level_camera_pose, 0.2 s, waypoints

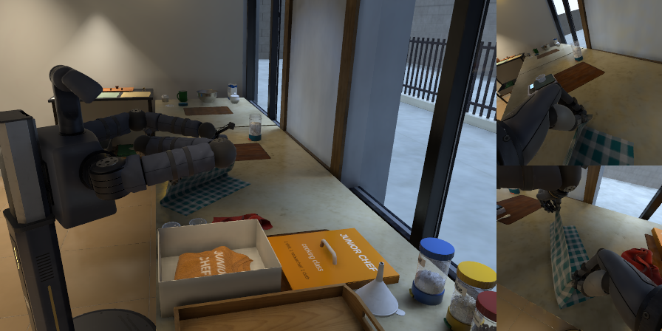R -294 579 1391, -17 89 43, 95 4 30, 0, tips 15 39 125, 22 50 125, 4 48 126, -12 47 122, -28 48 109. L -77 579 1675, 40 90 19, 1 20 -98, 0, tips 16 -39 125, 21 -50 126, 4 -48 126, -12 -47 122, -28 -49 109. Base. Camera 707, 1 35 94, 100 -1 0
R427645598483589543595504530000t500500500i500500500m500500500r500500500l500500500 L481645669540590519501520402000t500500500i500500500m500500500r500500500l500500500 B500500500

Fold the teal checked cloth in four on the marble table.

R429648596482589541595505529000t501517494i498491496m500494498 L483648666539590519501521402000t501482493i499510496m500505498
